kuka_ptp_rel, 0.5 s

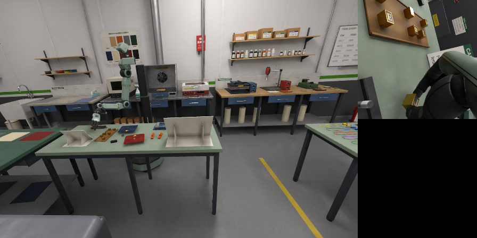R joints -41 9 98 25 -68 -76, 463 434 42, 45 14 -88, -29 96 1, 7, tips 20 38 148, 21 75 150, 8 53 82, -13 48 73. Torso joints 723. Base. Camera -248 2131 730, -14 -91 -38, -98 18 -6

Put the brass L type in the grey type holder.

PTP_REL {A1 8.93, A2 -7.29, A3 7.12, A4 16.54, A5 5.21, A6 0.53}
GRIP(0.0)
SET_middle({middle_x 0.0, middle_y 1.2, middle_z -5.9})
SET_ring({ring_x 0.0, ring_y 2.1, ring_z -4.6})
